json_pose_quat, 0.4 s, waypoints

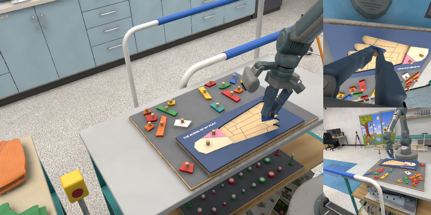R 397 -82 885, 6 23 -97, 22 95 24, 11. Base. Camera -133 571 1508, 73 -36 -58, -51 -85 -11
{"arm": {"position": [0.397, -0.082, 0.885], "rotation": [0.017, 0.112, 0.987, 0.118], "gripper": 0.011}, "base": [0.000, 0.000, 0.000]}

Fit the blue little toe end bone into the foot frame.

{"arm": {"position": [0.382, -0.089, 0.870], "rotation": [0.004, 0.048, 0.992, 0.115], "gripper": 0.009}}
